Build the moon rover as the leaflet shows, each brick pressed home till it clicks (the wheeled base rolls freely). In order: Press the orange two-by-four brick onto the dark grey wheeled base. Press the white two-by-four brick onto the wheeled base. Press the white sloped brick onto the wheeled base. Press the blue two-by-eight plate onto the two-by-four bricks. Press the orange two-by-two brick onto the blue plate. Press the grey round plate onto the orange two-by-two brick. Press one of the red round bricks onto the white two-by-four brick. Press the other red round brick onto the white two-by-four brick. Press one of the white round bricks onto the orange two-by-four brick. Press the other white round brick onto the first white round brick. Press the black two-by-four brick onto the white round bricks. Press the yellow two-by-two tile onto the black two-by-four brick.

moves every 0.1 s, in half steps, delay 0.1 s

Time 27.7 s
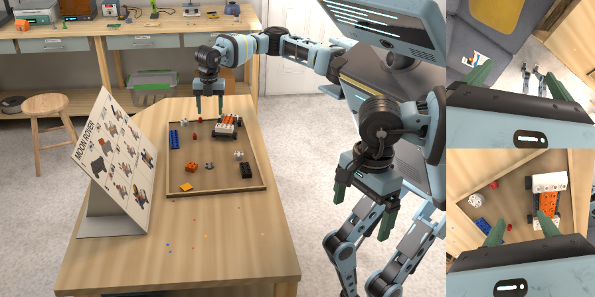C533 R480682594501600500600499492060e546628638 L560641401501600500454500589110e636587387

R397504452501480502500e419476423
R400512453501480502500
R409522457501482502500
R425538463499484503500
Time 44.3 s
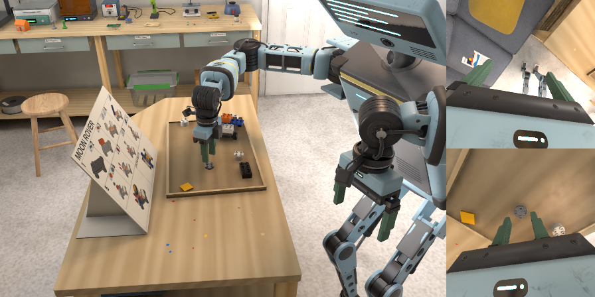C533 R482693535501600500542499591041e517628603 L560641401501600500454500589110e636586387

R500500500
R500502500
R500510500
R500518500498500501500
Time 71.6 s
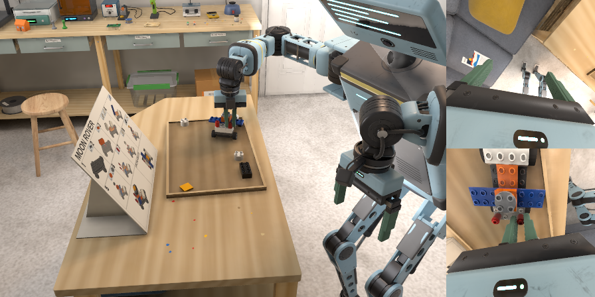C533 R501687579500600500600500503015e548628640 L561641401501600500454500589110e636586387

R501504502
hold
R500502500
hold
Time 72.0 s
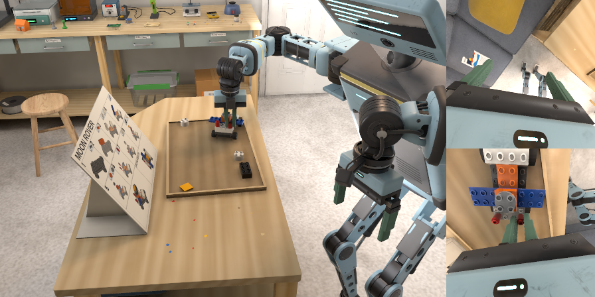C533 R501687579500600500600500503015e548628640 L561641401501600500454500589110e636586387

hold
hold
R500502500500500500510
R500502500500500500508
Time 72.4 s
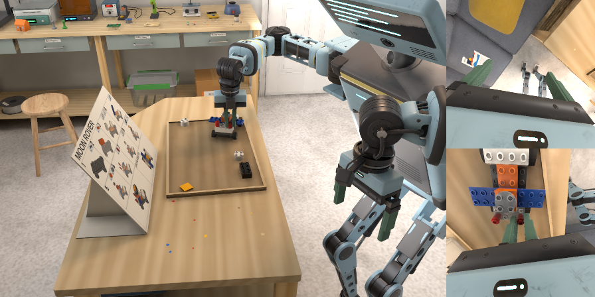C533 R501687579500600500600500503018e548628640 L561641401501600500454500589110e636586387

hold
hold
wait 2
R500478500
R503458492500502500500
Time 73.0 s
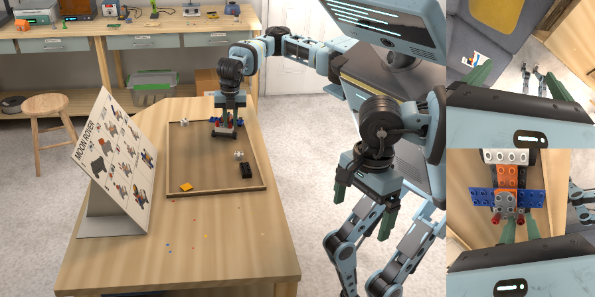C533 R501687579500600500600500503023e548628640 L561641401501600500454500589110e636586387

R510460455500506500500
R517476414502510499519
R522494394502512499500e429498445
R522510392500514500500
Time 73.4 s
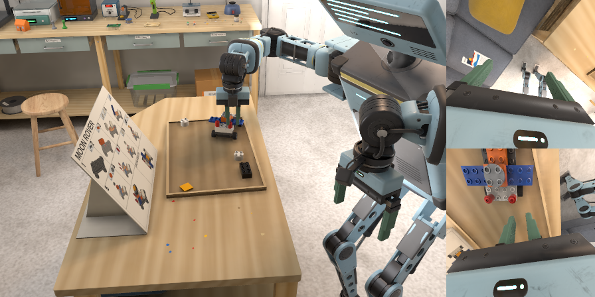C533 R503680566500600500600500498029e542628635 L561641401501600500454500589110e636586387

R519534409500512500500
R516558432499508498500
R509558463500506500500
R502544486
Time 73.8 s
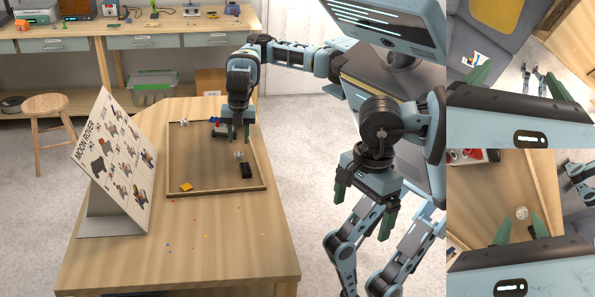C533 R507690548500600501599500489042e528631622 L560642401501600500454500589110e636586387

R501524497498500501500
hold
R500500500
hold
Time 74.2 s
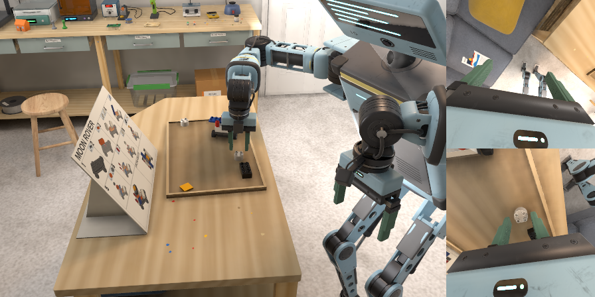C533 R508693548500600500599500489042e528632622 L561641401501600500454500589110e636586387

R499500498
R498508496
R500518496
R500528496
R499532498
